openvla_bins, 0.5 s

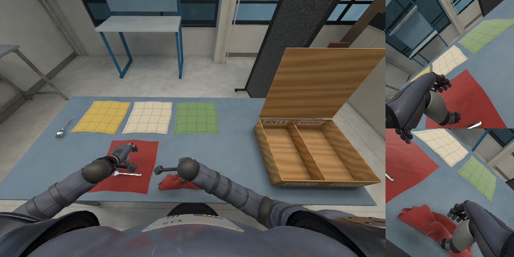R -44 223 619, -3 79 61, -8 -61 79, 55, tips 15 12 124, 21 82 126, 4 82 126, -13 82 122, -28 85 110. L -295 146 637, 0 50 87, -1 87 -50, 63, tips 15 -8 124, 21 -86 125, 4 -86 125, -12 -86 122, -27 -87 110. Base. Head 0 54. Camera 715, 0 -58 -81

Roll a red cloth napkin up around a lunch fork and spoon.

129 125 127 132 128 128 157 128 128 128 128 128 128 128 128 128 128 128 128 128 128 128 128 128 128 128 128 128 167 128 128 128 128 128 128 128 128 128 128 128 128 128 128 128 128 128 128 128 128
